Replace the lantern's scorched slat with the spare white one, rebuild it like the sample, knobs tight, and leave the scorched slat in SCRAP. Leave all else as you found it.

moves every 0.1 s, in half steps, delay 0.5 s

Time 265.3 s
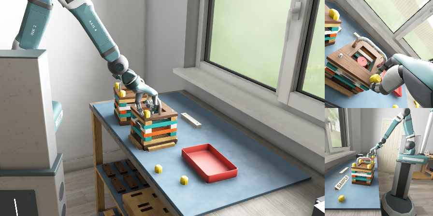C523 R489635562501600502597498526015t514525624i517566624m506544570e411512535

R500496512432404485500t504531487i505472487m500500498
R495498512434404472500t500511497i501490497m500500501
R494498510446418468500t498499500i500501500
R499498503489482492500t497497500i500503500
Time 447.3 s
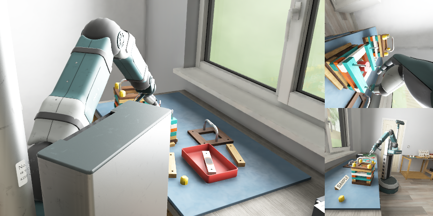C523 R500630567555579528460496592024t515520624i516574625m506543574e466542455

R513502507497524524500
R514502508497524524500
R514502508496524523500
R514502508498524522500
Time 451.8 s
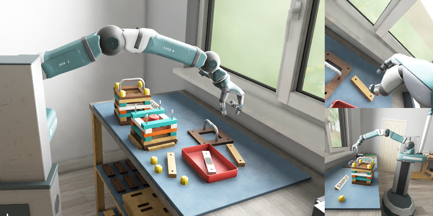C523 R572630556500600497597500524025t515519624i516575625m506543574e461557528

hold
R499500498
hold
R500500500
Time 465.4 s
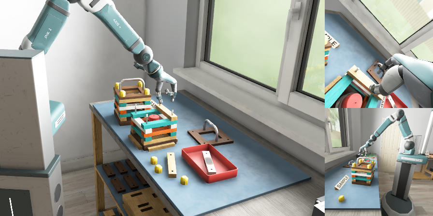C523 R509629587502600497589499545023t515520624i515574625m506543574e423518545

R512556402498520501500
R508556402498520501500
R504556400497520499500
R500556400497518499500
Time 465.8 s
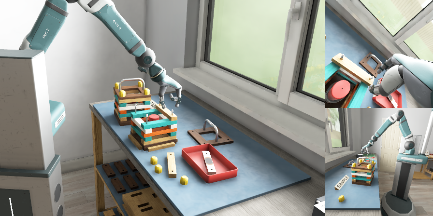C523 R513633571501600497594500534026t515519624i515575625m506543574e426519541

R497554403497518499500
R493554413500518500500
R495552441500512500500
R498546471
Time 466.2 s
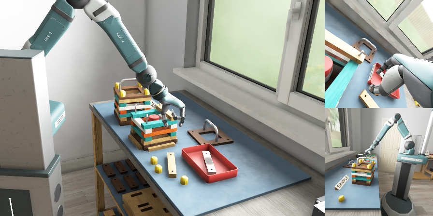C523 R516645551501600496598500519026t515519624i515575625m506543574e434523535

R500528491
R498510496500500500500
hold
R499498498
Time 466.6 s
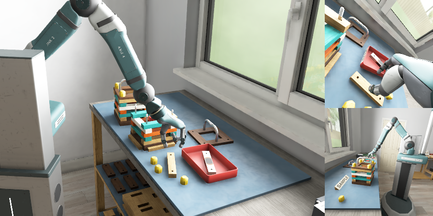C523 R515657531500600496600500506026t515519624i515575625m506543574e442528528

hold
hold
R500518500
R500534500
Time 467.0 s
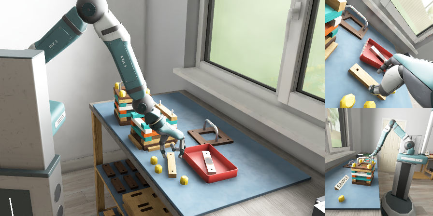C523 R515663528500600495600500503026t515519624i515575625m506543574e446532527

R500542500
R500536500
R498522501
hold
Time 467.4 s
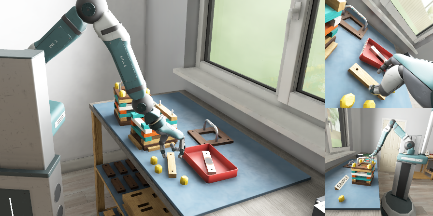C523 R515663528500600495600500503026t515519624i515575625m506543574e446532527

R500500500
Rt500505500i500495500
hold
Ri500495500
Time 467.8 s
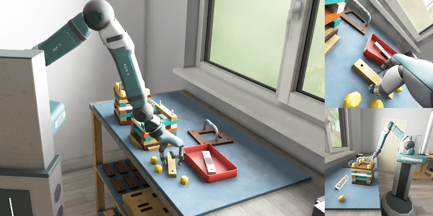C523 R515672528500600495600500503026t515519624i515575625m506543574e451537526

Rt500503500i500495500
Rt500503500i500495500
Ri500495500
Rt500503500i500495500
Rt499503500i500495500
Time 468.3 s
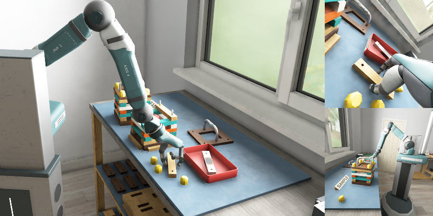C523 R515672528500600495600500503021t516522624i515572625m506543574e451538526

Rt500502500i500497499
Rt500508498i501492497m500500498
Rt501514496i502487495m500500497
Rt501516496i502485496m500500497
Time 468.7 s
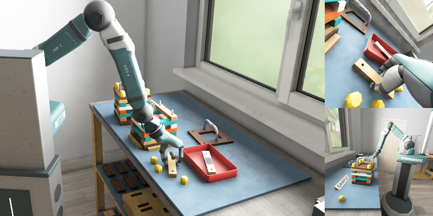C523 R515672528500600495600500503015t516525624i515567626m506543574e451538526

Rm500500497
Rm500500497
Ri502485495m500500497
Rm500500497
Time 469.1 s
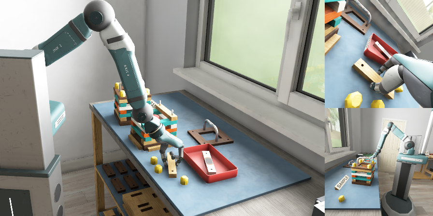C523 R515672528500600495600500503013t515526624i515564625m506543573e451538526

hold
Rm500500497
hold
Ri502486496m500500497
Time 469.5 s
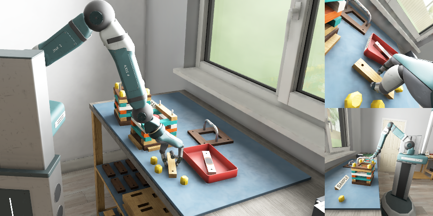C523 R515672528500600495600500503012t515526624i515564625m506543569e451538526

hold
R500496500
R500478500m500501499
R500456500
R500428500
R499408503
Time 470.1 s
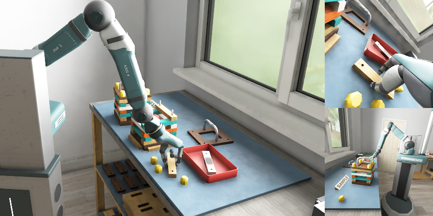C523 R515672528500600495600500503012t515526624i515564625m506544565e451538526

R493400513500498500500
R489404529500494500500
R479420553500488500500
R469438572500484500500
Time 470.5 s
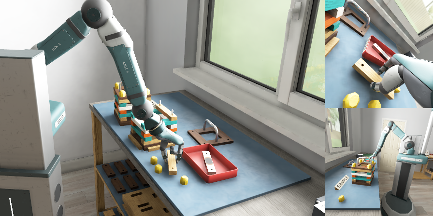C523 R515667528500600495600500503013t515526624i515564625m506544563e448535527

R461454583501480502500
R454464591501478502500
R448470592501478502500
R444470590501478502500
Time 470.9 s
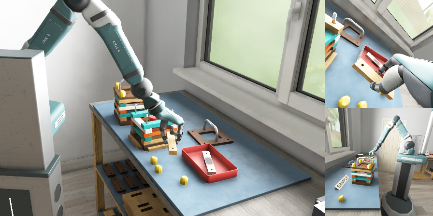C523 R513647531501600495600500506013t515526624i515564625m506544563e434522528

R440470586500478500500
R436470583500476500500
R432470580501478502500
R435476572501480502500
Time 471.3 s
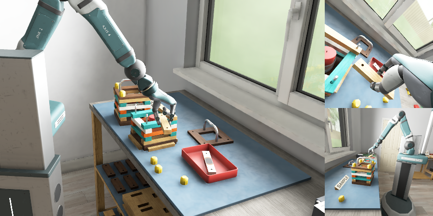C523 R505636547501600495598500519013t515526624i515564625m506544563e421515533

R456502549501486502500
R478524526
R493524513501498502500
hold
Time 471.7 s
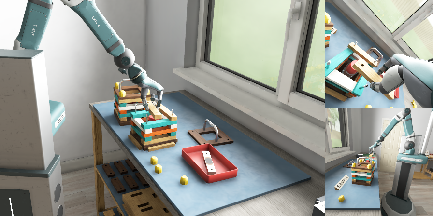C523 R493629564502600495593500536013t515526624i515564625m506544563e410511536

hold
hold
hold
hold
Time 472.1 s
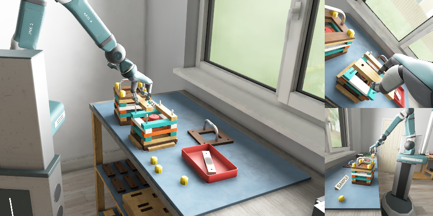C523 R483629574502600496589500545013t515526624i515564625m506544563e405510537

R498508501501500497500
R498516501
R500518500
R500514500
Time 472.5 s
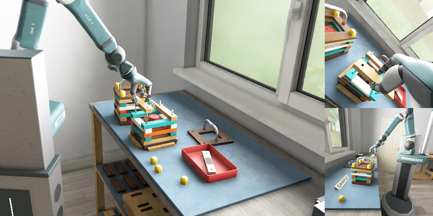C523 R483630575501600496589501545013t515526624i515564625m506544563e406510537

hold
hold
hold
R500502500
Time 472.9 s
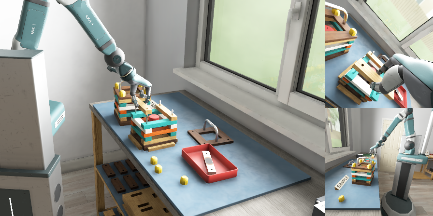C523 R483632575502600497589500546013t515526624i515564625m506544563e407511538

R500506500
R500508500
R500508500
R500508500
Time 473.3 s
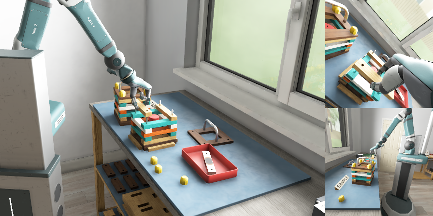C523 R483634575502600497589499546013t515526624i515564625m506544563e409511538

R500508500
R502508499
R503504501
R503502501
